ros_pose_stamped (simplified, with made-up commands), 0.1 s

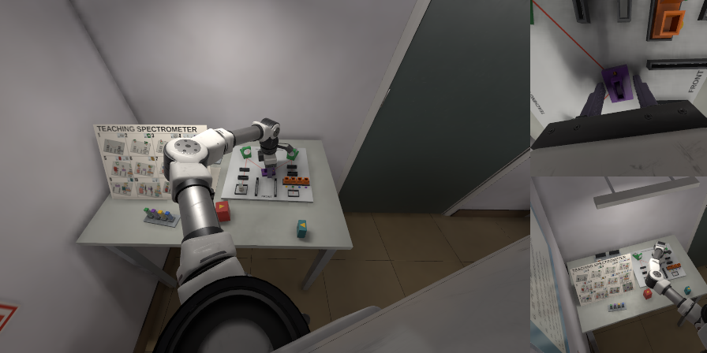R 803 -246 29, -1 0 -100, -98 19 1, 50. Base. Head -20 48. Camera 244 -27 655, 63 -23 -74, -34 -94 0
pose: {position: {x: 0.8028, y: -0.2461, z: 0.0291}, orientation: {x: 0.636, y: -0.771, z: -0.002, w: 0.002}}
gripper: {position: 0.0500}
base: {forward: 0.0000, left: 0.0000, turn_left: 0.000}
head: {pan: -0.348, tilt: 0.836}

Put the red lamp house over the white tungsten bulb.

pose: {position: {x: 0.8028, y: -0.2461, z: 0.0391}, orientation: {x: 0.636, y: -0.771, z: -0.002, w: 0.002}}
base: {forward: 0.0002, left: 0.0000, turn_left: 0.000}
head: {pan: -0.350, tilt: 0.837}
